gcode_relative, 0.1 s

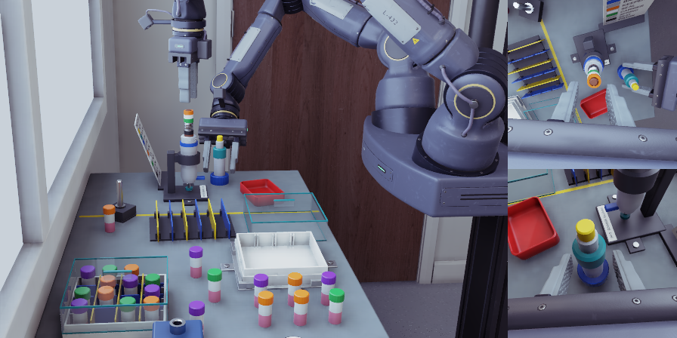R 506 -100 38, 14 76 -64, 98 -18 0, 50. L 577 -22 224, 0 0 -100, -33 -94 0, 34. Base. Camera 608 1309 528, -12 -94 -33, -99 12 3

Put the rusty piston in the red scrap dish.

T1 G91 G1 X-0.2 Y-0.6 Z3.1
T2 G91 G1 X0.1 Y-0.3 Z-3.4 A0.0 B0.0 C-0.3 S34.1
